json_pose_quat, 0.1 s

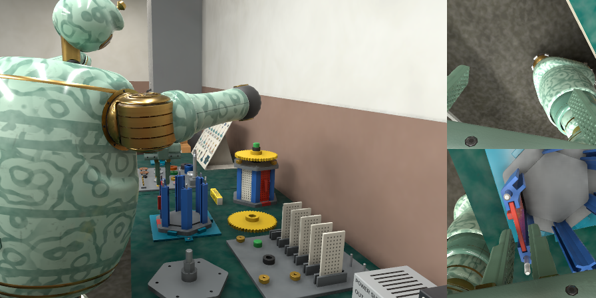R 394 13 163, 1 0 -100, 74 -67 1, 17. L 382 399 322, 0 1 -100, 0 -100 -1, 110. Base. Camera -400 -737 487, 82 54 -20, 55 -83 1
{"right": {"position": [0.394, 0.013, 0.163], "rotation": [0.001, 0.915, 0.403, 0.004], "gripper": 0.017}, "left": {"position": [0.382, 0.399, 0.322], "rotation": [0.004, -1.000, 0.000, 0.002], "gripper": 0.110}, "base": [0.000, 0.000, 0.000]}

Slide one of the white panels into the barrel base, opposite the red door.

{"right": {"position": [0.399, -0.001, 0.194], "rotation": [-0.002, 0.926, 0.377, 0.002]}, "left": {"position": [0.382, 0.399, 0.323]}}
